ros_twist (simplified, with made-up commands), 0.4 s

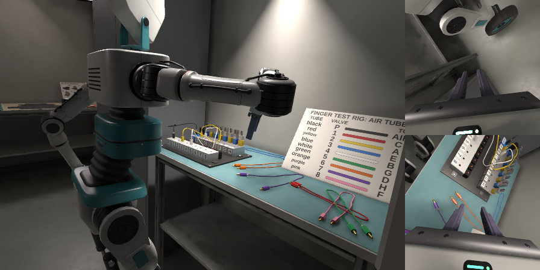R 505 -188 1012, 25 43 -87, 82 38 43, 50. L 64 372 513, 49 -19 -85, -77 36 -52, 30. Base. Camera -250 -860 1207, 58 78 -21, 81 -59 5

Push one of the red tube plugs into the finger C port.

right_twist: {linear: {x: 0.011, y: -0.163, z: -0.032}, angular: {x: 0.39, y: 0.50, z: -0.34}}
right_gripper: {position: 0.050}
left_twist: {linear: {x: 0.000, y: 0.000, z: 0.000}, angular: {x: 0.00, y: 0.00, z: 0.00}}
left_gripper: {position: 0.030}
cmd_vel: {linear: {x: 0.000, y: 0.000}, angular: {z: 0.000}}
